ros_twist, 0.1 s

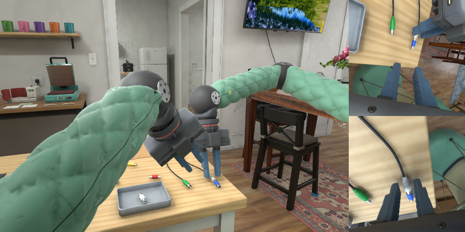R 560 -129 872, -21 22 -95, -73 -68 0, 22. L 565 3 963, -19 -59 -79, -58 -58 57, 22. Camera 386 432 1186, 45 -86 -25, -89 -46 -1

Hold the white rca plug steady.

right_twist: {linear: {x: 0.043, y: -0.090, z: 0.174}, angular: {x: 0.00, y: 0.00, z: 0.00}}
right_gripper: {position: 0.022}
left_twist: {linear: {x: 0.000, y: 0.001, z: 0.000}, angular: {x: 0.00, y: 0.00, z: 0.00}}
left_gripper: {position: 0.022}
